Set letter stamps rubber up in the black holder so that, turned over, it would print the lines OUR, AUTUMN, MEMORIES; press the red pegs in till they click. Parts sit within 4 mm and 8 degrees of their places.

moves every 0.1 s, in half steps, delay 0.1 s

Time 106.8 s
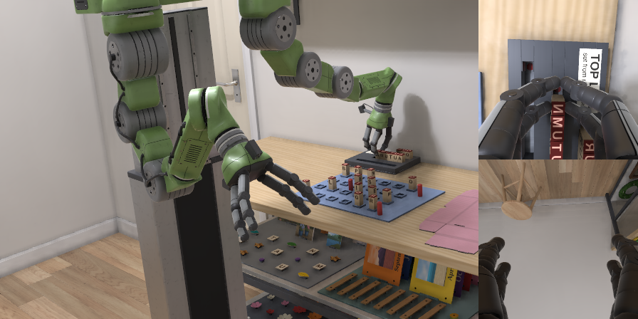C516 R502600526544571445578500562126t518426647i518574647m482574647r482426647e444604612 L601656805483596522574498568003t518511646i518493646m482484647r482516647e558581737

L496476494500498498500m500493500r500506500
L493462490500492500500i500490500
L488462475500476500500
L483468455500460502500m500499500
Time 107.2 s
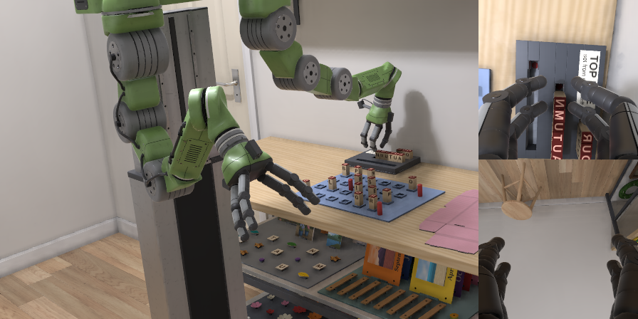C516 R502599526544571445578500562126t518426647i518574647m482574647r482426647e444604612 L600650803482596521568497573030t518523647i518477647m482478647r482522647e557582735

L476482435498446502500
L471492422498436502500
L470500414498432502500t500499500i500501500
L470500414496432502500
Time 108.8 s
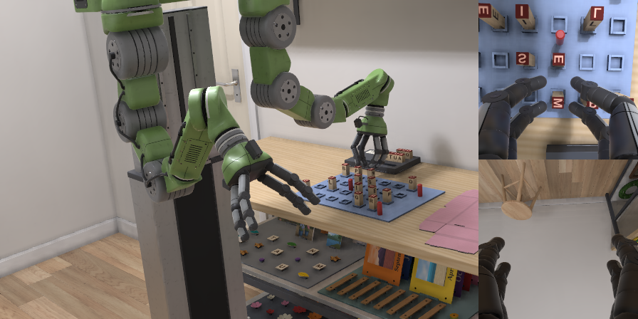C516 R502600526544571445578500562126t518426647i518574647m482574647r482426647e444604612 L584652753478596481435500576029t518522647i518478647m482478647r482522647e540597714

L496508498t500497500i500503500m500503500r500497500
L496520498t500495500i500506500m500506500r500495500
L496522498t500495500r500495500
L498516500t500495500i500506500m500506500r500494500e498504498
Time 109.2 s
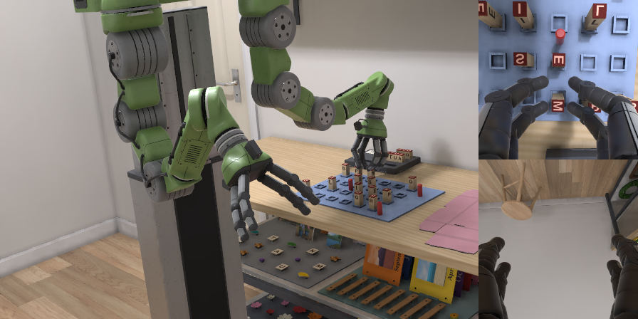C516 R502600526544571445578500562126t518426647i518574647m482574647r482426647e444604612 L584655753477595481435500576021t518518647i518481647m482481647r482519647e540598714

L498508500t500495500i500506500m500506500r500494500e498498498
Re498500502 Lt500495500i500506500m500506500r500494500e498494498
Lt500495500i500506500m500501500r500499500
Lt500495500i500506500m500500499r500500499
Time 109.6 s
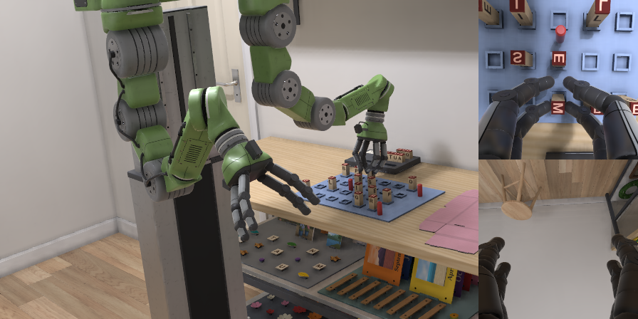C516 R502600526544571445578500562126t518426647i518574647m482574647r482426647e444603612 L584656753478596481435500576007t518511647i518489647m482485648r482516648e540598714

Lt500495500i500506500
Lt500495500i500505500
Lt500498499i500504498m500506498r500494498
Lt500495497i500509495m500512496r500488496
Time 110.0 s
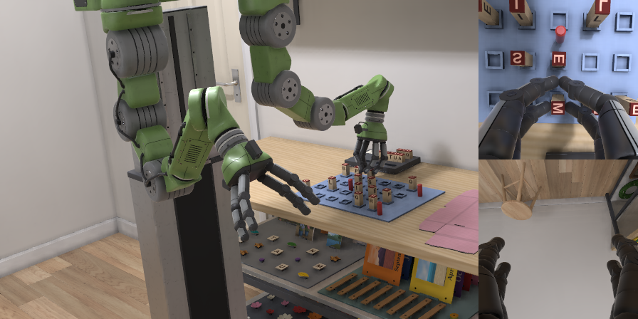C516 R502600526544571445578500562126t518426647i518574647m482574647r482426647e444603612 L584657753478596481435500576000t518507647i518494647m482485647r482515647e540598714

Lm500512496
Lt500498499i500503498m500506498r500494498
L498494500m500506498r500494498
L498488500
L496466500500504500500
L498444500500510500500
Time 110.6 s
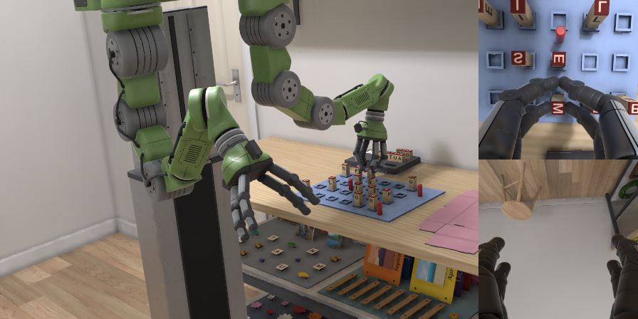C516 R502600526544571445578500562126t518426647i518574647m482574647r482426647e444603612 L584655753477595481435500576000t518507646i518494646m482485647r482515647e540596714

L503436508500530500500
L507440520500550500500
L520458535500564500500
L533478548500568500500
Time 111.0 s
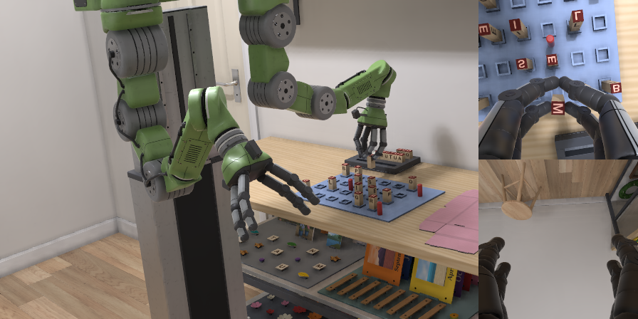C516 R502600526544571445578500562126t518426647i518574647m482574647r482426647e444603612 L585642756474596488458500591000t518507646i518494646m482485647r482515647e544587715

L542492557500568500500
L546496563500570500500
L548498565502570500500
L548498563502570498500
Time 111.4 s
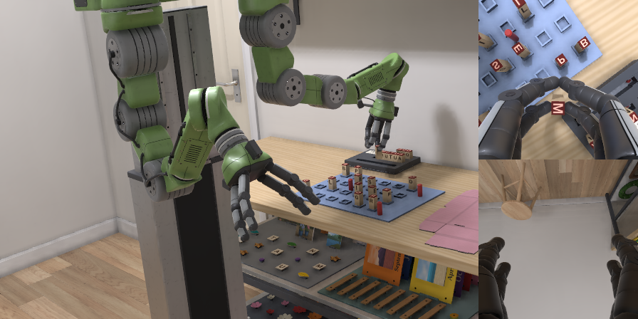C516 R503600526544571445578500562126t518426647i518574647m482574647r482426647e444603612 L595641768470595501508501600000t518507646i518494646m482485647r482515647e554583721

L544500557502570498500
L537502548502568498500
L526508532502562496500
L515516521502554496500
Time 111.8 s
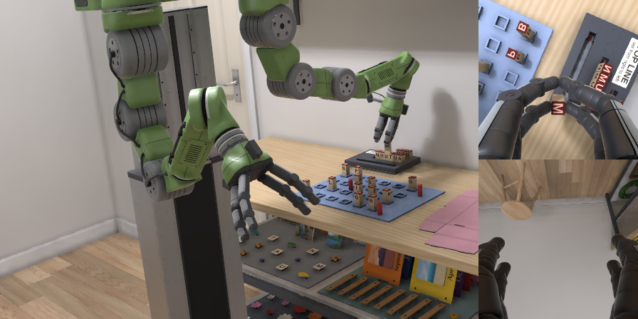C516 R502600526544571445578500562126t518426647i518574647m482574647r482426647e444603612 L604642780474595515555501584000t518507646i518494646m482485647r482515647e558581724

L507532510502540498500
L500540504502524498500
L498536500
L498524500500502498500
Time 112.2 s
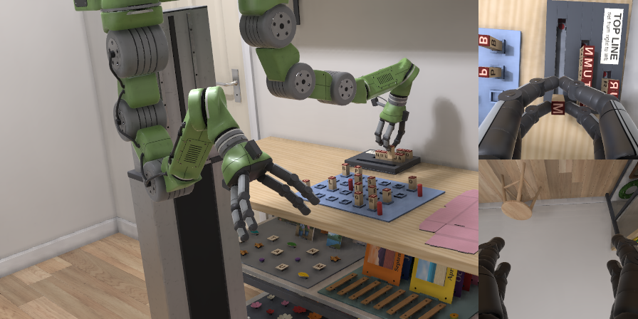C516 R502600526544571445578500562126t518426647i518574647m482574647r482426647e444603612 L606647782479595521573501568000t518507646i518494646m482485647r482515647e557584723

L498510500
hold
hold
hold
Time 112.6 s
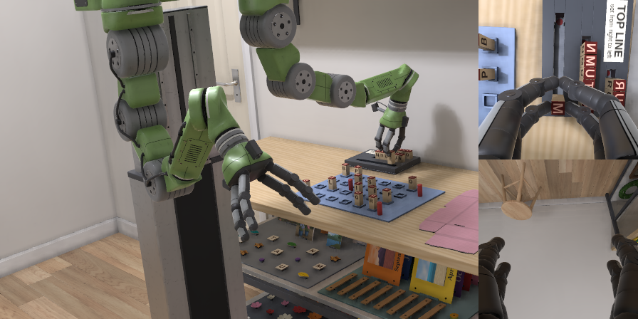C516 R502600526544571445578500562126t518426647i518574647m482574647r482426647e444603612 L606651782480596522574500567000t518507646i518494646m482485647r482515647e557585723

Re505512492 L500502496500502498500e500516498
L504506494
L502512494
L502514498500500498500
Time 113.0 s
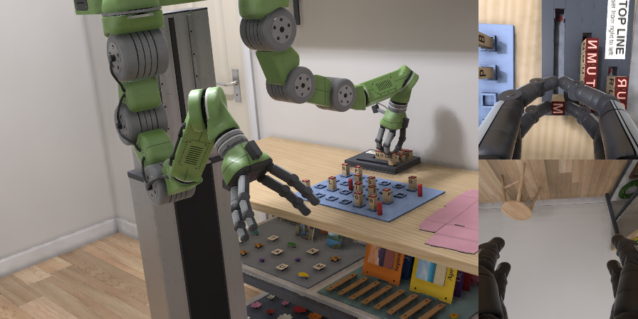C516 R502600526544571445578500562126t518426647i518574647m482574647r482426647e444605611 L607652781481596522575500566000t518507646i518494646m482485647r482515647e556587722

L500520498
L500514498
L498510498
L498506500
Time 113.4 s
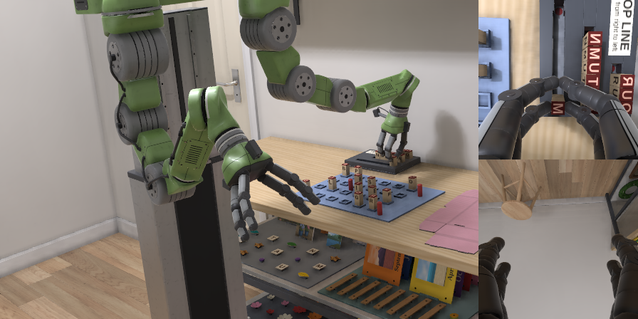C516 R502600526544571445578500562126t518426647i518574647m482574647r482426647e445605611 L607656781481596521575500566000t518507646i518494646m482485647r482515647e557588722

L498502500
hold
hold
hold
Lt500500499i500502499m500505498r500495498
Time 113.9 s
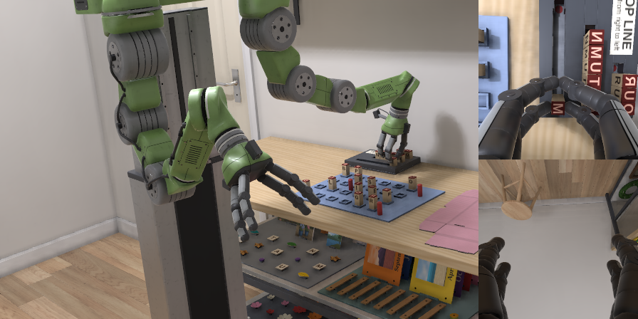C516 R502600526544571445578500562126t518426647i518574647m482574647r482426647e445605611 L607656781482596521575499566000t518507646i518494646m482485647r482515647e557588722

Lt500506500i500495500m500500499r500500499
L496494500t500512501i500487501m500495500r500505500
L496490500t500513501i500485501m500493500r500506500
L496476498500502500500r500506500
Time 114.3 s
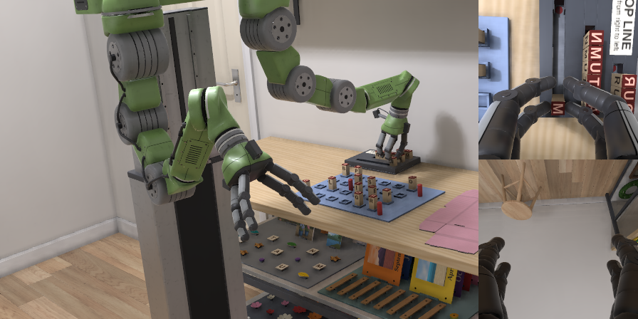C516 R502600526544571445578500562126t518426647i518574647m482574647r482426647e445605611 L607656781482596522575499566018t518518647i518484647m482481647r482519647e557588722

L492464495498508500500r500503500
L481462485498524498500m500499500
L470468474498540498500
L459482460496556498500
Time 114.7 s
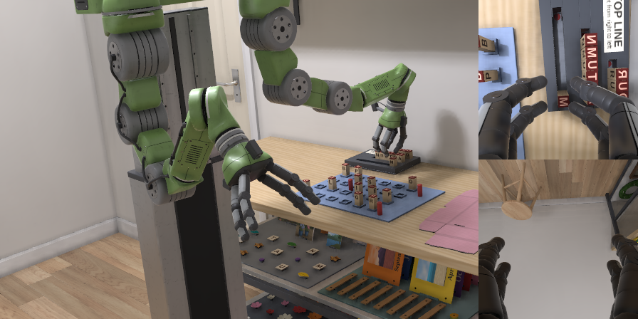C516 R503600526544571445578500562126t518426647i518574647m482574647r482426647e445605611 L604649778487596523585499553027t518522647i518478647m482478647r482522647e550590717

L451492453496566500500
L447500447494568500500
L449500447494570500500
L449502447494570500500
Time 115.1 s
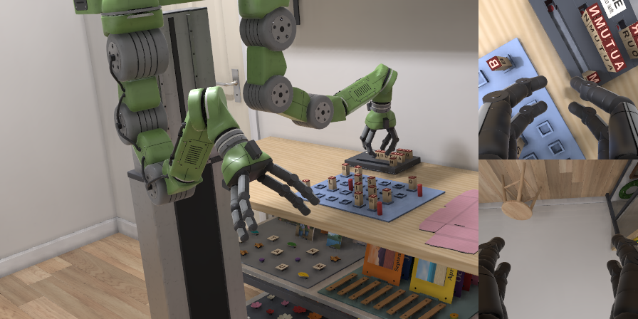C516 R502600526544571445578500562126t518426647i518574647m482574647r482426647e445605611 L594648767499597524600499507028t518522647i518478647m482478647r482522647e534596706

L448502445494570502500
L448502443494568502500
L450502445494568502500
L455506449494570502500
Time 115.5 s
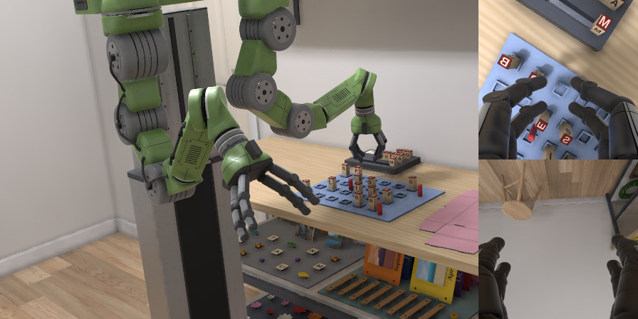C516 R502600526544571445578500562126t518426647i518574647m482574647r482426647e445605611 L584648756509598518590500457028t518522647i518478647m482478647r482522647e520597695

L461512454496568504500
L474520468496552504500
L485524481496534502500
L491518491498516500500
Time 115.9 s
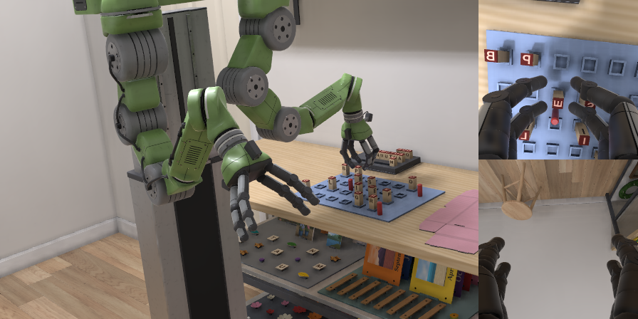C516 R502600526544571445578500562126t518426647i518574647m482574647r482426647e445605611 L578651748513598512567500426028t518522647i518478647m482478647r482522647e513597690

L496508498500506500500
hold
hold
hold
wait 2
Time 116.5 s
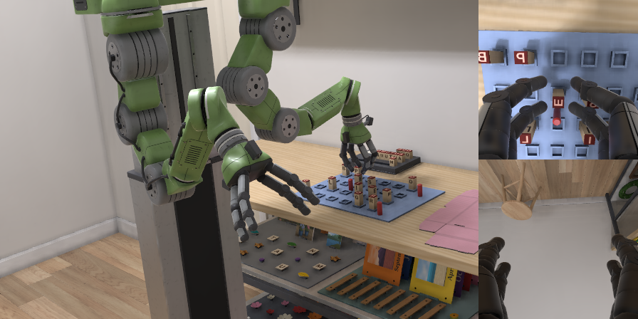C516 R502600526544571445578500562126t518426647i518574647m482574647r482426647e445605611 L578653748513598512565500424028t518522647i518478647m482478647r482522647e512597689

L500500502
hold
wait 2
L498508500t500494500i500506500m500505500r500495500
L500518500500498500500
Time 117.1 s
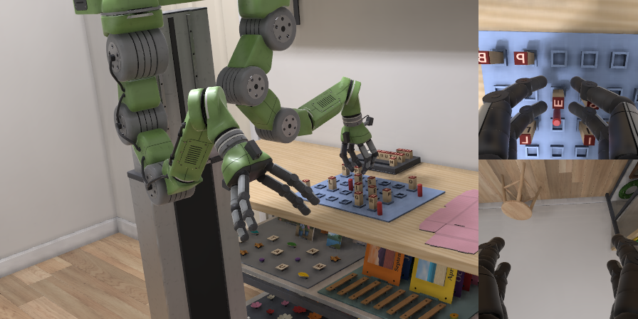C516 R502600526544571445578500562126t518426647i518574647m482574647r482426647e445605611 L578653748513598512565500424025t518520647i518479647m482479647r482521647e512598689

L500520502t500494500i500506500m500505500r500495500
L500516502t500494500i500506500m500505500r500495500
L498510500t500494500i500506500m500505500r500495500
Lt500494500i500506500m500505500r500498500
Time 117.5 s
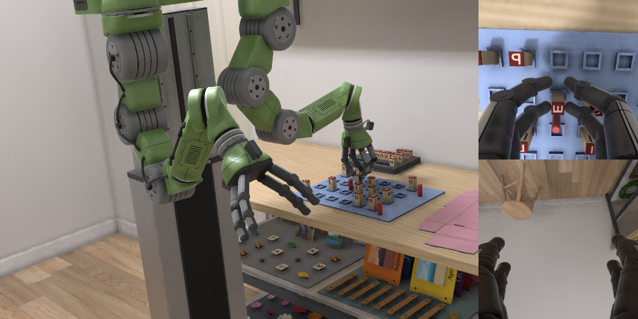C516 R502600526544571445578500562126t518426647i518574647m482574647r482426647e445605611 L578657748513598512566500425011t518513647i518486647m482484647r482516647e513599690

Lt500494500i500506500m500500499r500501500
Lt500494499i500506499m500500499
Lt500499499i500502499m500504499r500497499
Lt500497498i500506497m500510498r500490497
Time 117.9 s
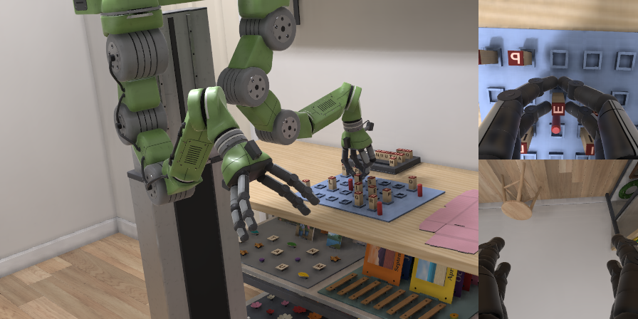C516 R502600526544571445578500562126t518426647i518574647m482574647r482426647e445605611 L578657748513598512566500425000t518506647i518492647m482484647r482517647e513599690

Lt500492496i500513493m500516494r500484494
Lt500488493i500518490m500522490r500478490
Lt500494497i500509496m500512495r500488495
Lt500500499i500502499m500506498r500494498
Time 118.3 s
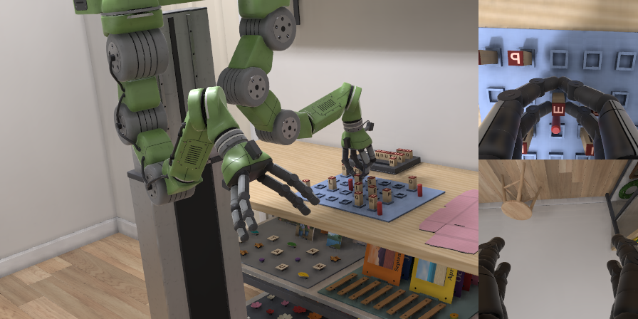C516 R502600526544571445578500562126t518426647i518574647m482574647r482426647e445605611 L578657748513598512566500425000t518505645i518494645m482486647r482515647e513599689

L498496502i500501499
L498490502
L498474500i500502499
L498458500
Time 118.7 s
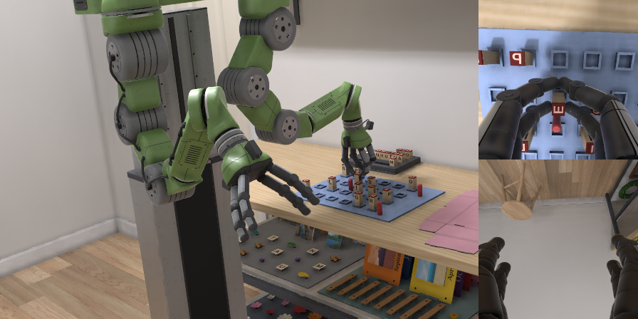C516 R502600526544571445578500562126t518426647i518574647m482574647r482426647e445605611 L578656748513598512566500425000t518507645i518493645m482486647r482516647e513599690

L500448500498496500500
L500448504498490500500t500498500
L509456519500470500500
L518468539500448500500
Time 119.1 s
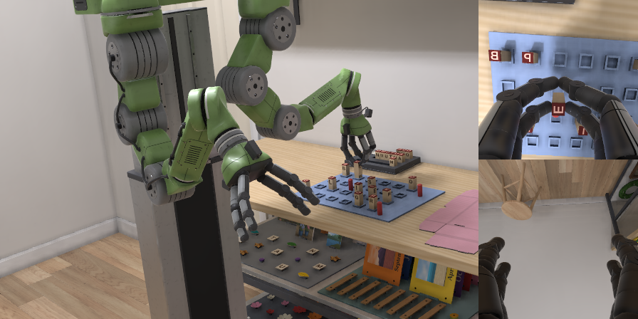C516 R502600526544571445578500562126t518426647i518574647m482574647r482426647e445605611 L579644749512598513573500432000t518507646i518493645m482486647r482516647e514595691

L534480556500436500500i500503499
L542490569500430500500t500498499
L551494581500428500500
L556496587500428500500
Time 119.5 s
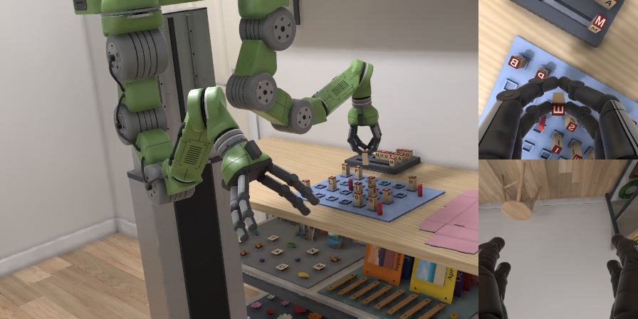C516 R502600526544571445578500562126t518426647i518574647m482574647r482426647e445605611 L587642763504599516597500476000t518506646i518493645m482486647r482516647e528594703

L558498589500430500500
L556498587502430500500
L549498575502430500500
L540500560502430498500
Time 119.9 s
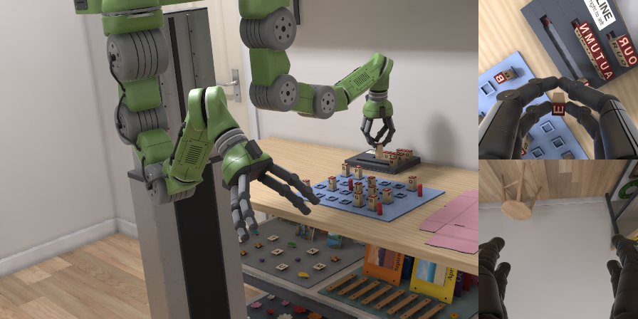C516 R503600526544571445578500562126t518426647i518574647m482574647r482426647e445605611 L600642781494599516596502527000t518506646i518493645m482486647r482516647e546588720

L524508539502436498500
L509516519504446498500
L500530506502462498500
L496540500502476498500
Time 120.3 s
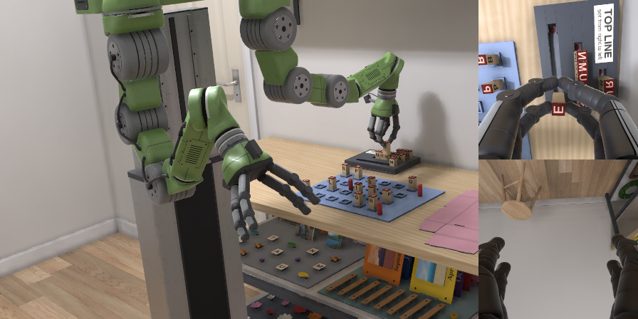C516 R502600526544571445578500562126t518426647i518574647m482574647r482426647e444605611 L603644786489598513579501561000t518506646i518493645m482486647r482516647e553585726

L496536498
L498522500
L498510500500500500500
hold
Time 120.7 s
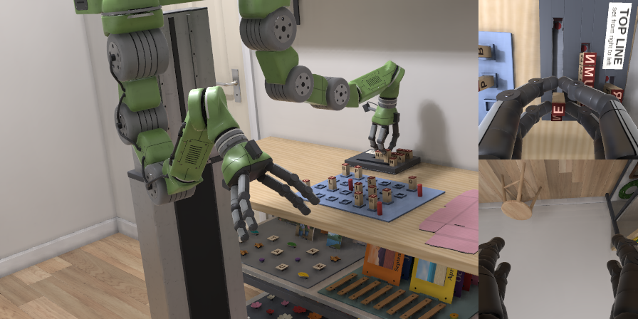C516 R502600526544571445578500562126t518426647i518574647m482574647r482426647e444605611 L603651786488598513575501567000t518506646i518493645m482486647r482516647e553587726

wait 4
L498498498
hold
hold
hold
L500502496498500498500
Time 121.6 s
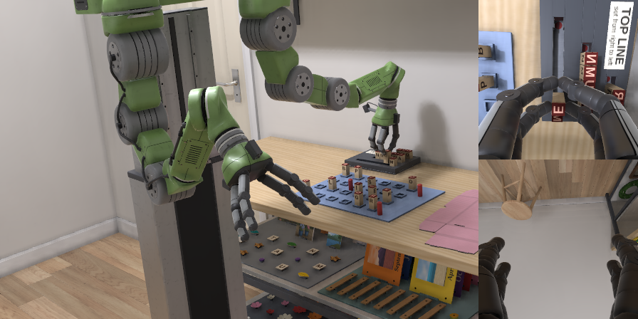C516 R502600526544571445578500562126t518426647i518574647m482574647r482426647e445605611 L603651786488598513575501566000t518506646i518493645m482486647r482516647e553587726

L500506494498500496500
L500512496
L500516496
L502516496
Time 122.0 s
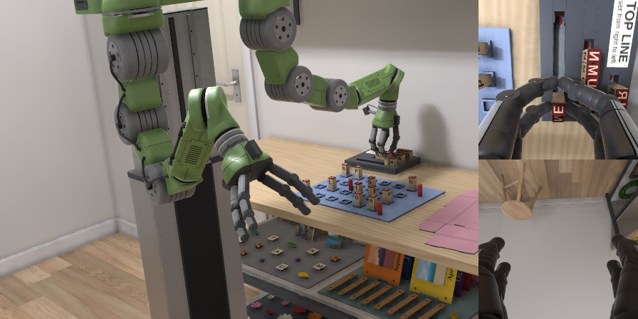C516 R502600526544571445578500562126t518426647i518574647m482574647r482426647e445605611 L604654785489599512575500566000t518506646i518493645m482486647r482516647e553588726

L500516498
L498512500
L498508500
hold
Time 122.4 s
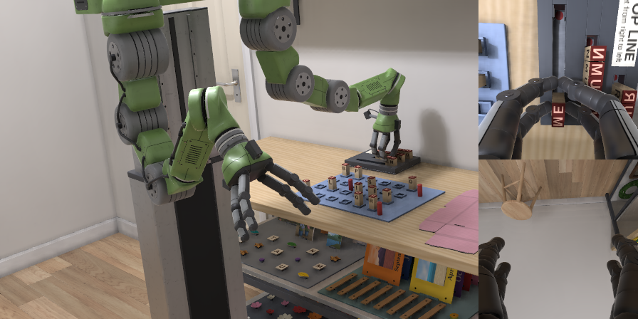C516 R502600526544571445578500562126t518426647i518574647m482574647r482426647e445605611 L604657785489599512575500566000t518506646i518493645m482486647r482516647e553589726

hold
Lm500506498
L498498500t500502500i500499500m500503499r500497499
L498496500t500510501i500491501m500497500r500502500
L498490500t500514501i500486501m500493500r500506500
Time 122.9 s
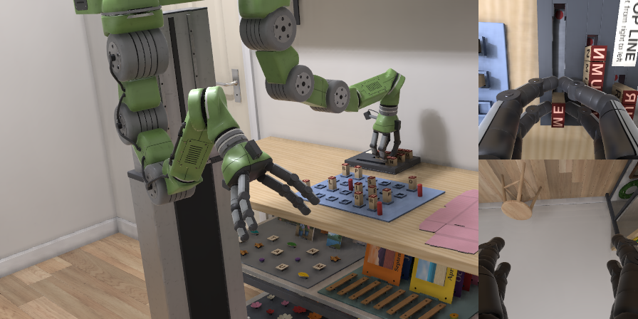C516 R502600526544571445578500562126t518426647i518574647m482574647r482426647e445605611 L604657785489599512575500566000t518508646i518492646m482485647r482516647e553589726

L498476500t500512501i500487501m500493500r500506500
L496462500
L496456498r500502500
L498460498
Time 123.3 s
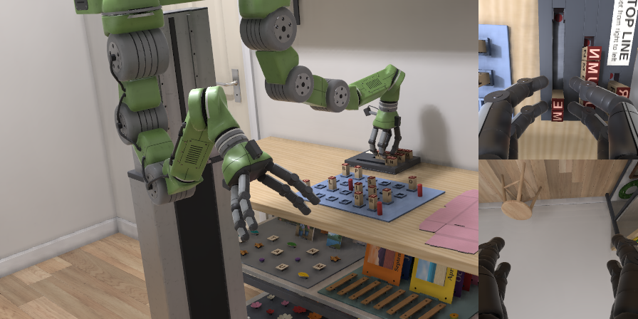C516 R502600526544571445578500562126t518426647i518574647m482574647r482426647e445605611 L604651785490599512575500566027t518521647i518479647m482478647r482522647e553588725

L498474500
L498490500498500500500
hold
hold
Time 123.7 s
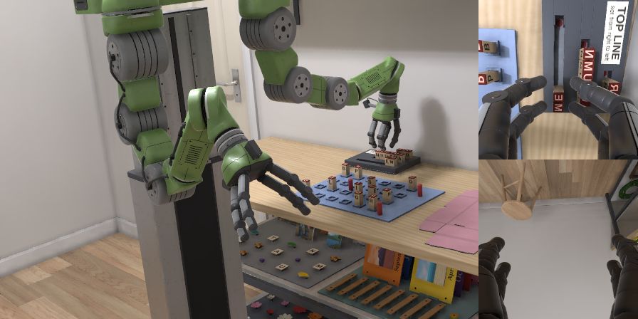C516 R502600526544571445578500562126t518426647i518574647m482574647r482426647e445605611 L604647784490599511575500566028t518522647i518478647m482478647r482522647e553587726

hold
B493500500
B480499499
B466498499
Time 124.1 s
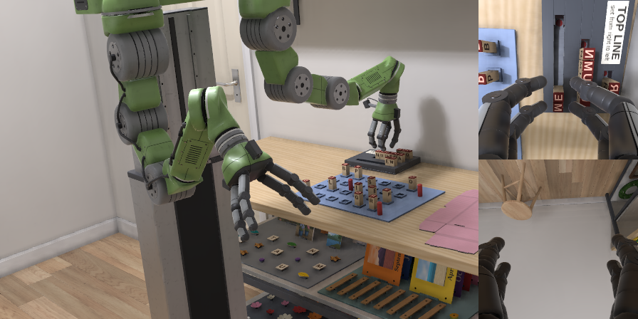C516 R502600526544571445578500562126t518426647i518574647m482574647r482426647e442605614 L603647785489599512575500566028t518522647i518478647m482478647r482522647e551587728

B455497500
B446497500
B441497500
B440497500
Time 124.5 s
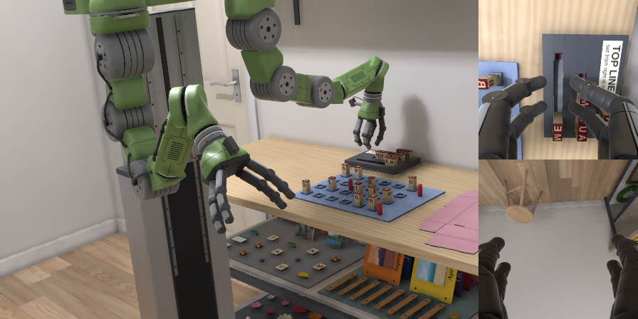C516 R490599540544571445578500562126t518426647i518574647m482574647r482426647e432605625 L591647798490599511575500566028t518522647i518478647m482478647r482522647e540586740

B443497500
B448497499
B458497499
B469498500
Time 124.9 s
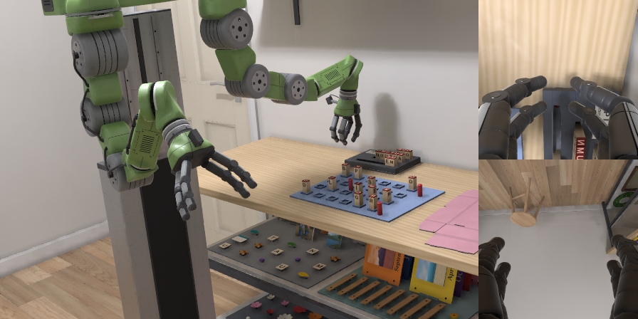C516 R471599560544571444579500562126t518426647i518574647m482574647r482426647e413605646 L574647818490599511575500566028t518522647i518478647m482478647r482522647e522587761

B483499500
hold
hold
hold
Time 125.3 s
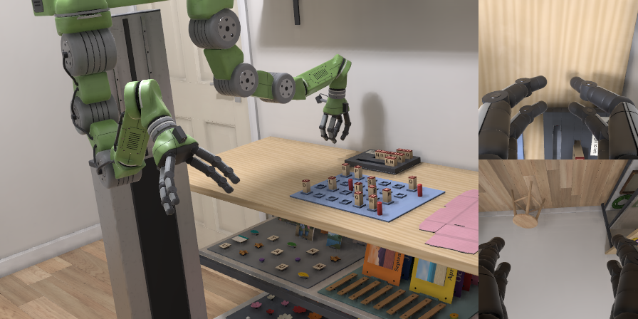C516 R467599565544571444579500562126t518426647i518574647m482574647r482426647e410605649 L569647823490599511575500566028t518522647i518478647m482478647r482522647e519587764

hold
hold
hold
hold
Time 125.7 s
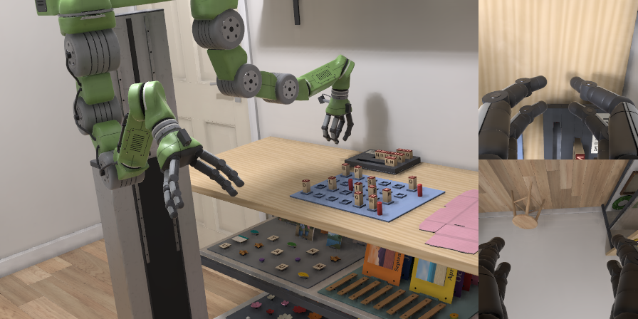C516 R468600564544571445579500562126t518426647i518574647m482574647r482426647e410605649 L570647822490599511575500566028t518522647i518478647m482478647r482522647e519587764

hold
hold
L503494480500508500500
L505488460502516500500
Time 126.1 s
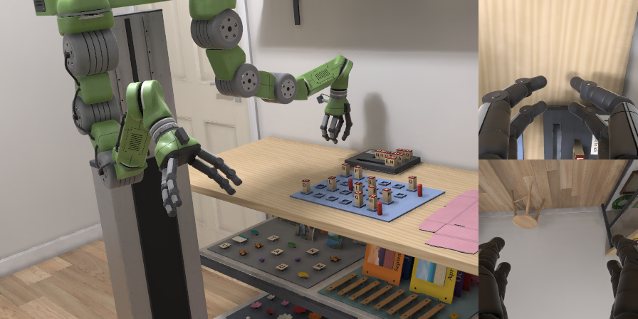C516 R468599564544571445579500562126t518426647i518574647m482574647r482426647e410605649 L570647822490599511575500566028t518522647i518478647m482478647r482522647e519587764

L510482433502526502500
L515480413502536502500
L520480399502542502500
L521482388502544504500
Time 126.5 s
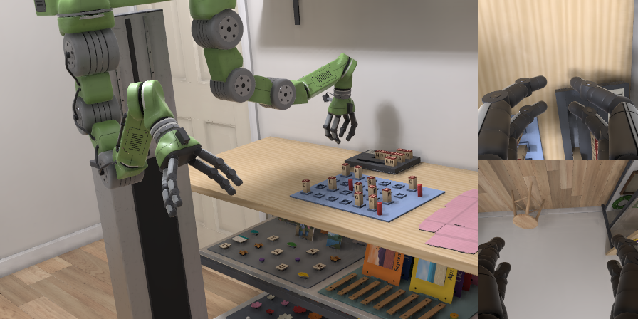C516 R468600564543571444579500562126t518426647i518574647m482574647r482426647e410605649 L573643807492598515588499548028t518522647i518478647m482478647r482522647e514591752

L523486384502546504500
L523490382502546502500
L523494382502546502500
L521496382504546500500
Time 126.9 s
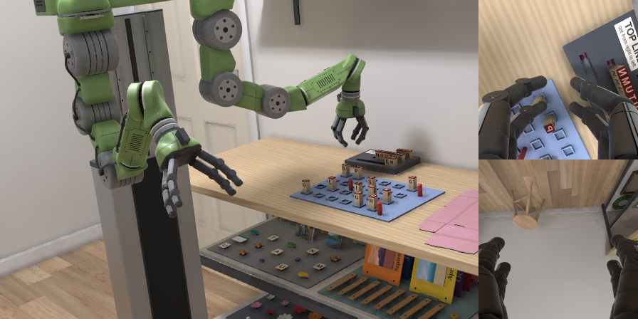C516 R468600564543571445579500562126t518426647i518574647m482574647r482426647e410605649 L578641782497598520599500516028t518522647i518478647m482478647r482522647e509593739

L521500382504548500500
L521506382502548500500
L523510382502546500500
L523514382502546500500
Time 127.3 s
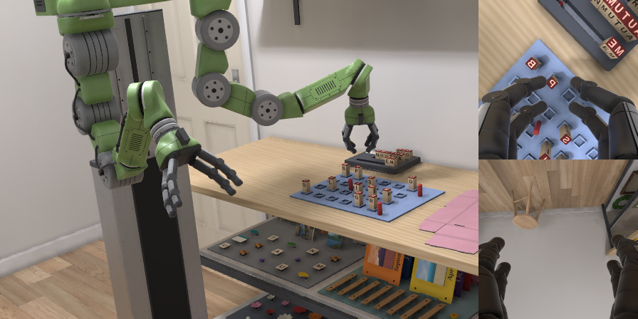C516 R468600564543571445579500562126t518426647i518574647m482574647r482426647e410605649 L582641760503597524599500486028t518522647i518478647m482478647r482522647e505595732

L521516382502546500500
L520520380502546498500
L521524382502546496500
L519528387502546496500
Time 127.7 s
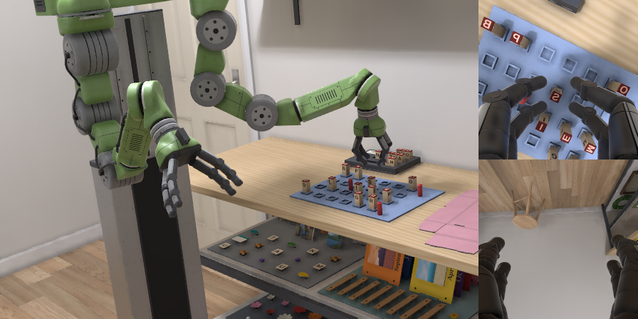C516 R468600564543571445579500562126t518426647i518574647m482574647r482426647e410605649 L587645732513596524587501450028t518522647i518478647m482478647r482522647e503597724

L516528397500542498500
L514524411500536498500
L510518437500524496500
L506512462498516498500
